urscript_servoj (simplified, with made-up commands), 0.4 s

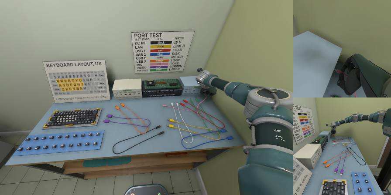R joints 88 47 -110 55 -119 72 -64, 662 -500 41, 20 -1 -98, -5 -100 0, 0, tips 18 36 106, 19 54 108, 6 45 63, -11 43 55, -22 42 50. Torso joints 665. Base. Head -4 45. Camera 135 -11 568, 70 -5 -71, -7 -100 0
servoj([1.5350, 0.8228, -1.9227, 0.9575, -2.0851, 1.2552, -1.1170])
rq_move(255)
set_thumb([0.018, 0.036, 0.106])
set_index([0.019, 0.054, 0.108])
set_middle([0.006, 0.045, 0.063])
set_ring([-0.011, 0.043, 0.055])
set_little([-0.022, 0.042, 0.050])
set_torso([0.665])
set_base([0.000, 0.000, 0.0000])
set_head([-0.0705, 0.7861])

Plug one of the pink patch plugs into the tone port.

servoj([1.5254, 0.7910, -1.9175, 0.9002, -2.0649, 1.2571, -1.1543])
rq_move(253)
set_thumb([0.018, 0.044, 0.102])
set_index([0.021, 0.045, 0.102])
set_ring([-0.011, 0.044, 0.055])
set_little([-0.022, 0.042, 0.051])
set_base([0.000, 0.000, 0.0001])
